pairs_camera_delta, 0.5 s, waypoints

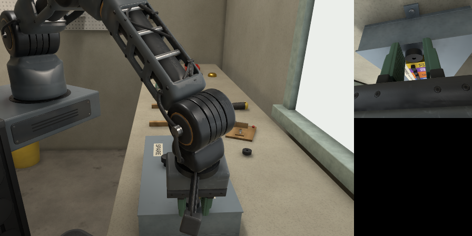R 29 152 492, -2 80 60, -100 2 -5, 30. Base. Camera 404, 1 -93 -37

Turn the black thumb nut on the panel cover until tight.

position x=+4 y=-10 z=+26 rotation rx=-0.1 ry=-0.1 rz=+0.2 grip=-1 | base forward=+0 left=+0 turn_left=-0.1
